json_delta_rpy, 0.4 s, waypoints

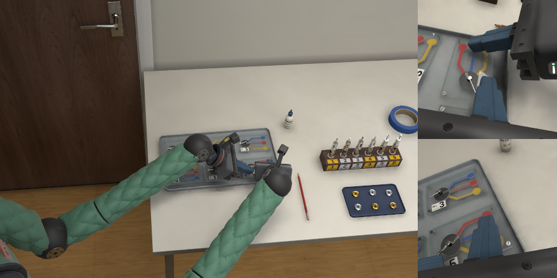R 972 -116 29, 60 51 -62, 65 -76 0, 0. L 899 -88 35, 60 -51 -61, -65 -76 -1, 0. Camera 69 -636 1405, 47 41 -78, 70 -72 4

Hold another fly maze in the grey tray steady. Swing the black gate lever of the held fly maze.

{"right": {"position": {"x": -0.2, "y": -0.6, "z": -2.6}}, "left": {"position": {"x": 3.8, "y": 14.8, "z": -3.0}, "rotation": {"roll": -0.1, "pitch": 0.2, "yaw": 0.1}}}
